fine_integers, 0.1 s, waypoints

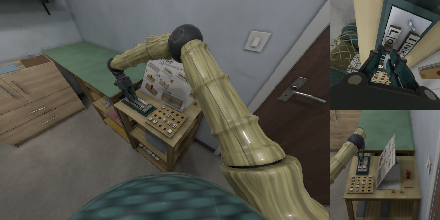R 752 171 66, -28 -31 -91, 74 -67 0, 21. Head -5 46. Camera 131 -7 565, 70 -6 -71, -8 -100 0
75206,17145,6642,26588,11791,-5901,2102,-832,7946

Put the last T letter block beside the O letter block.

75225,17100,5843,26475,11838,-5869,1133,-768,7946
